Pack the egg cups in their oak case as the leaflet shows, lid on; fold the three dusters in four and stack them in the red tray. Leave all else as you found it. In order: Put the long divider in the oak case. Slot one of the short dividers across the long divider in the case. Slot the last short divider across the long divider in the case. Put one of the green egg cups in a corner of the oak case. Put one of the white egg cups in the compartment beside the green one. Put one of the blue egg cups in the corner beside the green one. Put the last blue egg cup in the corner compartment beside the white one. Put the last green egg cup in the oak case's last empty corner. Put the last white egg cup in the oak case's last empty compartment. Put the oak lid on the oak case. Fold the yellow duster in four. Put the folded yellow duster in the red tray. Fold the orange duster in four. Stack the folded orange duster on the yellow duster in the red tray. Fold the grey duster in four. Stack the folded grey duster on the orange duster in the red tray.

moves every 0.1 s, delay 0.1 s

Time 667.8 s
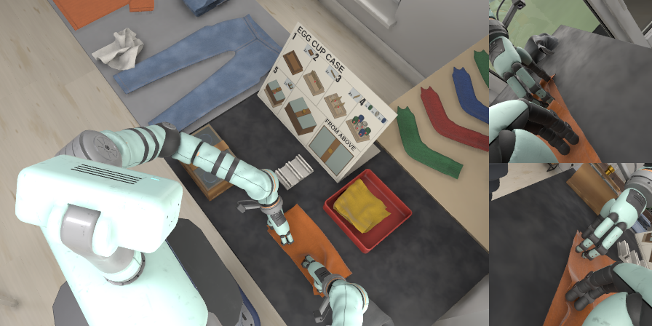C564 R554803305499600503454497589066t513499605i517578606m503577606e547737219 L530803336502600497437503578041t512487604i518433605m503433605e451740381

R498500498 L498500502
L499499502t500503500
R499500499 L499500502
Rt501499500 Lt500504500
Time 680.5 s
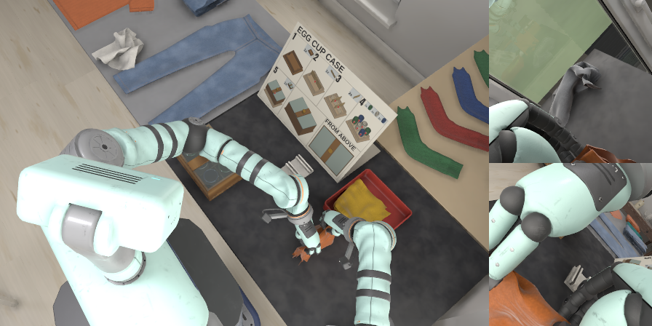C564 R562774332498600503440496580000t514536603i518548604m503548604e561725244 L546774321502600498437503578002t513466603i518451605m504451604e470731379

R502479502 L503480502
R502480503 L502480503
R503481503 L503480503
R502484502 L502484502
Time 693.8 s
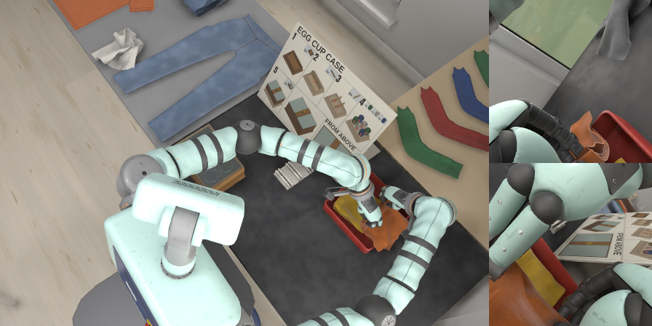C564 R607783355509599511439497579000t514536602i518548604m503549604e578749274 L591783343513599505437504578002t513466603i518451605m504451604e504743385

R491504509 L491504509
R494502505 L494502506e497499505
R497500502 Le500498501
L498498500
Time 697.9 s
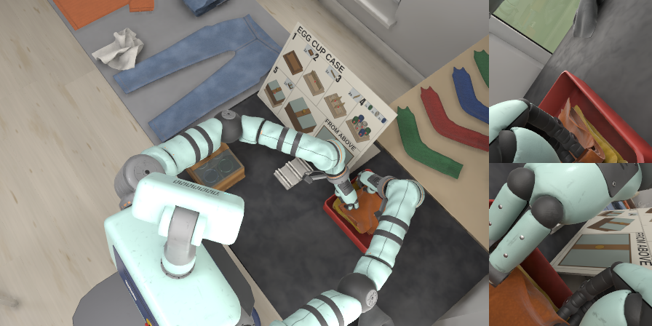C564 R596794371508599511440496580004t513533603i517549605m503550605e571753287 L580794359514599505437505578005t513468603i517451604m503450605e491751397

R498496500t500494500i500504500m500503500 L498496501t500506500i500496500m500497500
R498494500t500498500i500501500 L498495500t500502500
R498492500t500497500i500502500m500502500 L498493500t500501500i500498500m500498500
R498490499i500502500m500502500 L499490500t500501500
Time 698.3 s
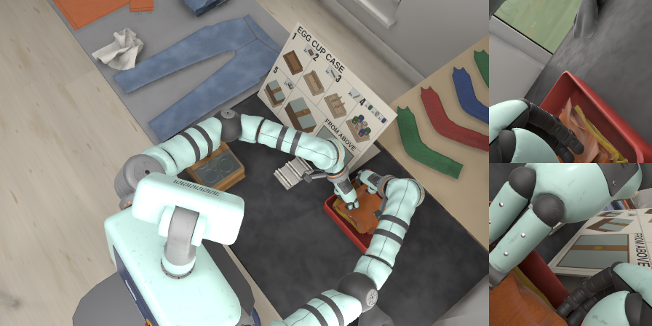C564 R596793371509599511440496580018t513524604i518555605m503555605e571752287 L579793359514599505437505578019t513477604i518445605m503445605e491750398

R498486499 L499486500
R498483499t500498500i500502500m500502500 L499483499t500502500i500498500m500498500
R499481498 L499481499
R500479498t500497500i500502500m500502500 L499479499t500503500i500497500m500498500
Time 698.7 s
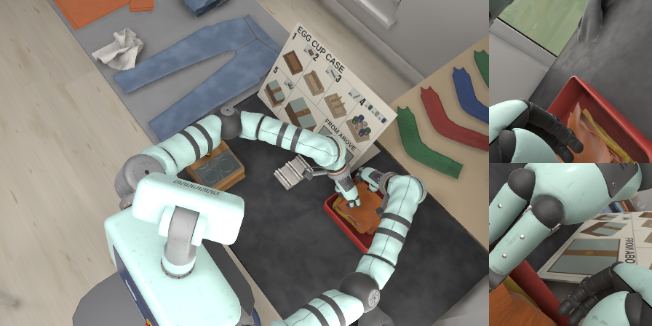C564 R595788372509599511440496580022t512522604i518557605m503557605e572751287 L579788359514599505437504578021t512478604i518444605m503444605e491747399

R500477498i500502500m500502500 L500477498m500498500
R499477497i500502500m500502500 L500477497t500503500i500498500m500498500
R499478497t500498500i500502500m500502500 L500478497i500498500m500498500
R500481497 L501482498
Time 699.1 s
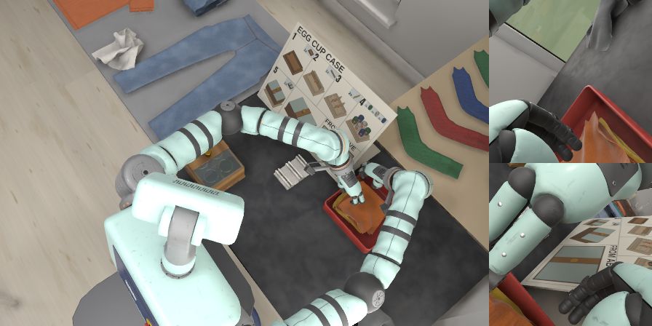C564 R596778371509599511440496580027t512520604i518559605m503559605e574746286 L580778359514599505437505578027t512481604i518441605m503441605e492741400

R500489498 L500489499m500499500
hold
hold
R498497499 L499498499
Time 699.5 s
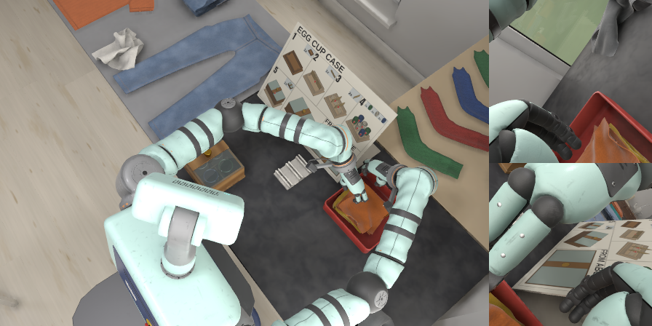C564 R596775371509599511440496580029t512519604i518560605m503560605e574745286 L580775358514599505437505578029t512482604i518439605m503440605e493740400

R498493498e498492502 L499494499e501496497
R498487498e495485504 L498487499e500491494
R498480498501500499500e490478507 L498481499501500499500e499487491
R498476498e486472509 L498477499e498483489
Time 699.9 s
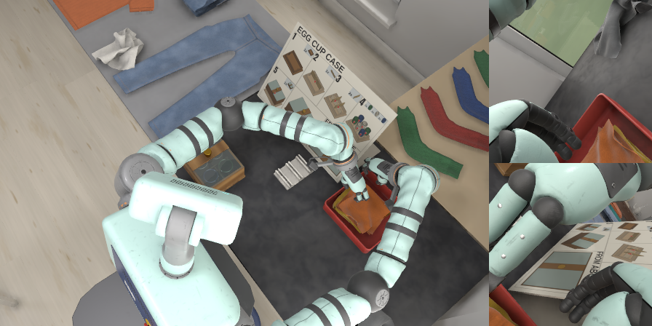C564 R596771370509599511440496580029t512519604i518560605m503560605e574742286 L580771358514599506437504578030t512482604i518439605m503440605e493737399

R498473498e485467511 L498473499e499479488
R498472499e485465511 L498472499e499478488
R499476499e486465511 L499476499e499480488
R499479499e485466511 L500479500e499480489
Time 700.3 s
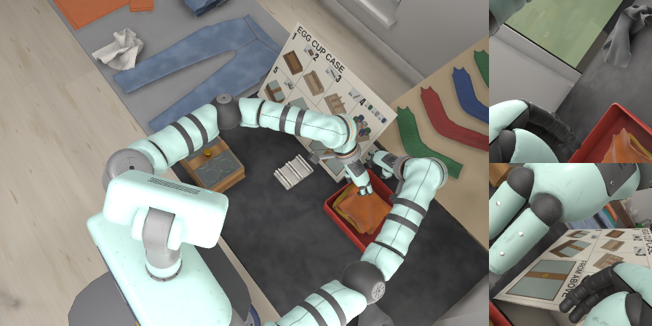C564 R596759370509599512440496580029t512518604i518560605m503560605e569729288 L580759358515599506437504578030t512482604i518439605m503440605e491728395

R498478499e486465511 L500480499e499480489
R497476498500500499500e488466508 L499481499e499482489
R496470497501500498500e491468504 L498479499e499482490
R495466497501500498500e492469501 L499478499e500481489
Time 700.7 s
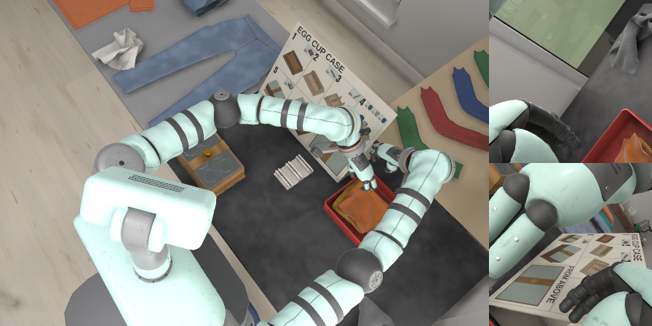C564 R596749370510599512439496579029t512518604i518560605m503560605e563714292 L580751358514599506437504578030t512482604i518439605m503440605e490719391

R495468496501500498500e493470501 L499481500e500482489
R496469496501500498500e493471500 L499482500e500482489
R496468497501500498500e494471500 L499480499e500482490
R496472497501500498500e494473500 L499482499e500484490
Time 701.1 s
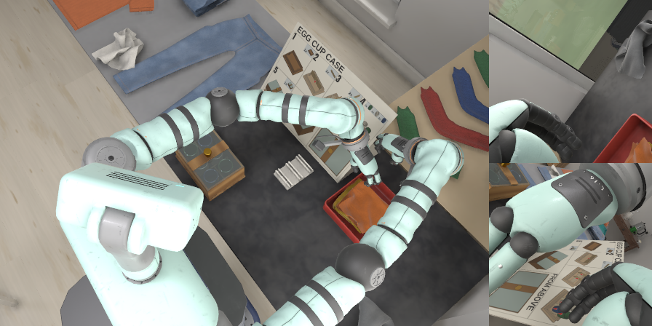C564 R595735370513598514439497579029t512518604i518560605m503560605e561702291 L580743358514599506437504578030t512482604i518439605m503440605e490711387

R496472496e494473500 L499483500e501483490
R495471496501500499500e494473500 L499482500e501483490
R495469497502500499500e494473500 L499480499e501483489
R496471497501500499500e494472501 L499482499500499500500e501483489
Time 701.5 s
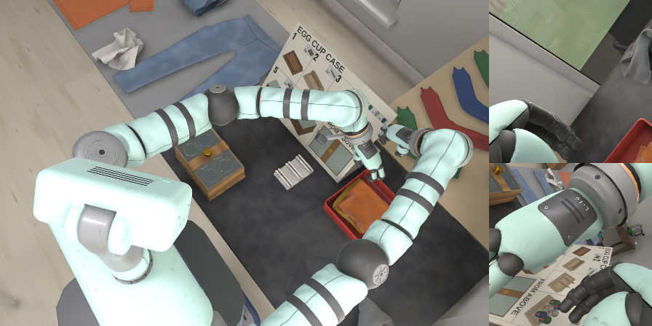C564 R594721369515598516439496579029t512518604i518560605m503560605e558688290 L580734358514599506437504578030t512482604i518439605m503440605e489701383

R496479497500500499500e494475502 L498487499e501486489
R497488497e495484502 L498493500500500501500e502492490
Re496492502 L499497500e501498493
hold
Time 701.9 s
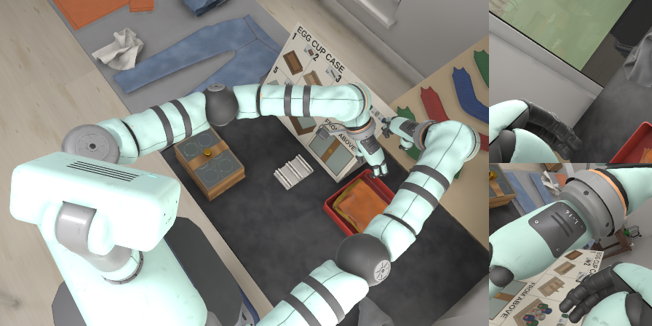C564 R594716369515598516439497579029t512518604i518560605m503560605e557681290 L580731358513599506437504577030t512482604i518439605m503440605e490698379

hold
hold
hold
R497501493500504500500 L494499500501500498500
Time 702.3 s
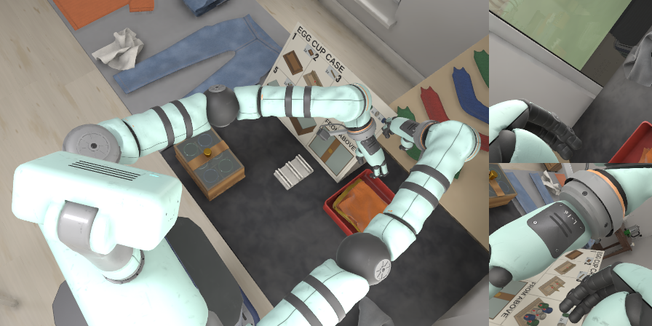C564 R594716369515598516439497579029t512518604i518560605m503560605e557681290 L580731358513599506437504577030t512482604i518439605m503440605e490698380

R498506487500509501500t501499500i500501500m500501500 L490502500502500497500m500499500
R500512481500513503500 L488504500503501496500
R501515478500515504500 L485506501504501495500t500501500i500499500
R500516477499516504500t500499500 L483507501505501494500
